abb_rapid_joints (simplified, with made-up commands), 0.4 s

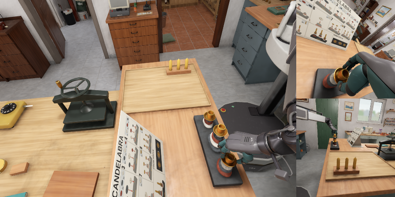R joints -67 85 242 -37 -87 93, 443 631 938, 0 0 -100, 91 -41 0, 39, tips 15 20 122, 23 74 123, 6 75 123, -8 30 75, -18 31 65. Torso joints 697. Base. Camera 650 913 1532, 17 -67 -72, -98 -15 -9
MoveAbsJ [-66.6,85.4,242.4,-37.1,-86.6,93.4], v10, fine, tool0;
g_MoveTo 39.2;
Set_thumb [15.0,20.3,122.2];
Set_index [23.2,74.3,123.1];
Set_middle [6.2,74.7,122.9];
Set_ring [-8.4,30.1,74.8];
Set_little [-17.7,31.0,65.2];
Set_torso [697.2];
Set_base [0.0,0.0,0.0];

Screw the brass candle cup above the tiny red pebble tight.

MoveAbsJ [-66.5,85.4,243.4,-37.2,-86.5,93.6], v10, fine, tool0;
g_MoveTo 25.6;
Set_thumb [15.1,28.3,122.3];
Set_index [23.2,65.4,123.1];
Set_middle [6.2,67.4,122.9];
Set_ring [-8.5,30.7,77.4];
Set_little [-17.7,32.8,70.7];
Set_base [-0.2,0.1,0.0];
